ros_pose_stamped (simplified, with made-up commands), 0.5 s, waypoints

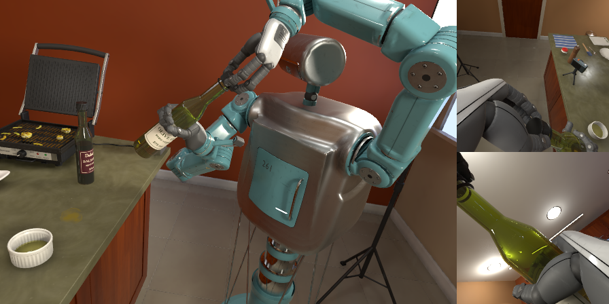R 500 -47 372, 87 45 20, 21 -70 68, 0, tips 20 26 125, 20 43 108, 4 37 103. L 402 28 481, 39 -57 -72, -44 -80 40, 24, tips 16 -26 124, 21 -64 125, 4 -65 125. Camera 807 479 580, -63 -67 -39, -76 64 14
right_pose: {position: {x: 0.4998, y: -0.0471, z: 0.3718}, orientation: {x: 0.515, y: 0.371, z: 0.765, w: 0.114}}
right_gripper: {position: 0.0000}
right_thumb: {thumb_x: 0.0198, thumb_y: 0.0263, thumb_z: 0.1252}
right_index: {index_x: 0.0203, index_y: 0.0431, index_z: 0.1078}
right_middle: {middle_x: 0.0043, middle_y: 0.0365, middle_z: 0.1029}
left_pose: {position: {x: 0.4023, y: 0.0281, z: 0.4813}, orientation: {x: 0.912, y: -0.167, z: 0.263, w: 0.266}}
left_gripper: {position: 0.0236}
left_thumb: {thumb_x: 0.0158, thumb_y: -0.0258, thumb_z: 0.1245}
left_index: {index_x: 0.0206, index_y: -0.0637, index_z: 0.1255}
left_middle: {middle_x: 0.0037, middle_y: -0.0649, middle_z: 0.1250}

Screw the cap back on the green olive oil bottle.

right_pose: {position: {x: 0.4990, y: -0.0460, z: 0.3728}, orientation: {x: 0.516, y: 0.371, z: 0.763, w: 0.115}}
right_thumb: {thumb_x: 0.0213, thumb_y: 0.0497, thumb_z: 0.1206}
right_index: {index_x: 0.0216, index_y: 0.0292, index_z: 0.0978}
right_middle: {middle_x: 0.0032, middle_y: 0.0271, middle_z: 0.0869}
left_pose: {position: {x: 0.3997, y: 0.0251, z: 0.4813}, orientation: {x: 0.712, y: -0.595, z: 0.359, w: 0.103}}
left_gripper: {position: 0.0097}
left_thumb: {thumb_x: 0.0187, thumb_y: -0.0567, thumb_z: 0.1134}
left_index: {index_x: 0.0196, index_y: -0.0428, index_z: 0.1174}
left_middle: {middle_x: 0.0045, middle_y: -0.0545, middle_z: 0.1212}
